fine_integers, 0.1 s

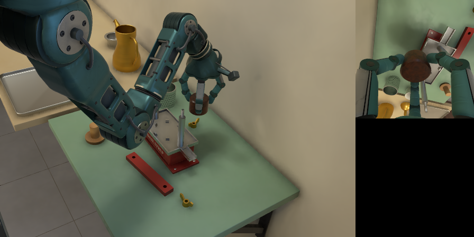R 481 198 168, 1 0 -100, -100 7 -1, 49, tips 0 -31 152, 29 17 152, -29 17 152. Base. Camera 6 -535 792, 38 69 -62, 89 -45 5
48132,19836,16840,-21388,22971,-138,4892,0,-3085,15192,2943,1699,15201,-2896,1672,15197,0,0,0

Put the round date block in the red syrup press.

44172,22740,18220,-22065,22297,-75,3413,0,-2002,14850,1541,855,14728,-1517,842,14725,-20,0,-2
